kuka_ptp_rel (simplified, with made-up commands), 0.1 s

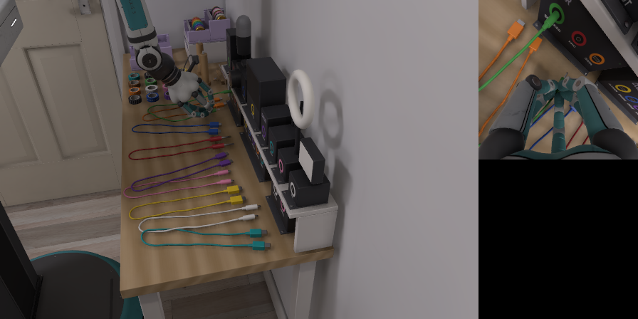R joints -26 65 106 25 -28 102, 603 216 45, 59 7 -80, -13 -98 -18, 9, tips 0 -13 145, 10 -4 144, 7 10 144, -6 12 144, -11 -5 144. Torso joints 820. Base. Camera 470 -896 682, 16 78 -60, 97 -22 -2

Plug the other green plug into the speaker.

PTP_REL {A1 0.29, A2 -1.14, A3 1.04, A4 -2.47, A5 -0.16, A6 0.81}
GRIP(0.0)
